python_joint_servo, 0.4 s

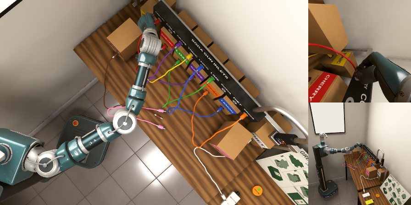R joints 89 44 -76 48 101 -49 -81, 784 -345 285, 61 -30 -74, 44 90 1, 0, tips 20 38 124, 17 55 126, 6 44 64, -9 41 57, -21 41 52. Torso joints 732. Base. Camera 343 -493 1338, 8 2 -100, 33 -94 1
arm.servo_j([1.555, 0.768, -1.321, 0.843, 1.754, -0.851, -1.413])
arm.gripper.move(0.000)
arm.move_thumb(0.020, 0.038, 0.124)
arm.move_index(0.017, 0.055, 0.126)
arm.move_middle(0.006, 0.044, 0.064)
arm.move_ring(-0.009, 0.041, 0.057)
arm.move_little(-0.021, 0.041, 0.052)
torso.move(0.732)
base.move(0.000, 0.000, 0.000)

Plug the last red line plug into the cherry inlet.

arm.servo_j([1.548, 0.715, -1.298, 0.708, 1.778, -0.849, -1.510])
arm.move_thumb(0.024, 0.085, 0.091)
arm.move_index(0.029, 0.004, 0.086)
arm.move_middle(0.006, 0.045, 0.063)
arm.move_ring(-0.010, 0.041, 0.057)
arm.move_little(-0.021, 0.041, 0.051)
base.move(0.000, 0.000, -0.001)
